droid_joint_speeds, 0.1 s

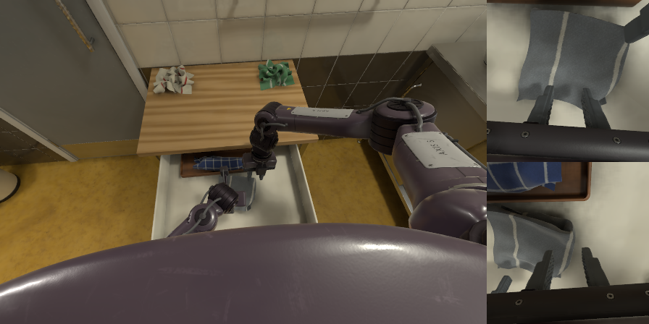R joints 66 25 -100 77 -66 -6 139, 428 -87 79, -16 11 -98, 4 -99 -12, 36. L joints -5 17 -49 103 6 -73 40, 351 9 63, 27 -9 -96, -11 -99 6, 36. Torso joints 769. Base. Camera 119 -7 786, 47 -5 -88, -11 -99 0

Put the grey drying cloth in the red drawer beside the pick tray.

[-0.02, -0.54, 0.01, -0.96, -0.39, 0.44, 0.07, 0.67, 0.44, -0.37, -0.50, -0.48, 0.21, -0.20, 0.13, 0.67, 0.001, 0.000, 0.000, 0.00]
